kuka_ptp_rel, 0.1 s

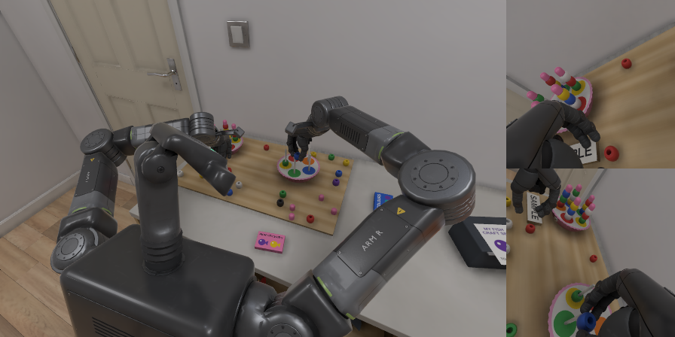R joints -30 144 59 89 124 -50 -3, 620 -128 901, -1 0 -100, 70 71 -1, 17, tips 15 31 124, 24 63 125, 6 62 125, -10 41 58, -21 41 52. L joints 123 36 -86 106 66 -92 80, 598 131 849, 1 0 -100, -98 -20 -1, 30, tips 14 -24 125, 24 -69 126, 7 -69 126, -10 -40 66, -22 -39 60. Torso joints 84. Base. Camera -40 -248 1403, 71 30 -64, 34 -94 -7

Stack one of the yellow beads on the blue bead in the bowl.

R: PTP_REL {A1 -1.13, A2 1.06, A3 1.37, A4 -1.25, A5 -1.84, A6 -0.89, A7 2.36}
R: GRIP(2.1)
L: PTP_REL {A1 -0.44, A2 3.48, A3 -0.22, A4 2.45, A5 -0.24, A6 0.18, A7 -0.15}
L: GRIP(30.5)
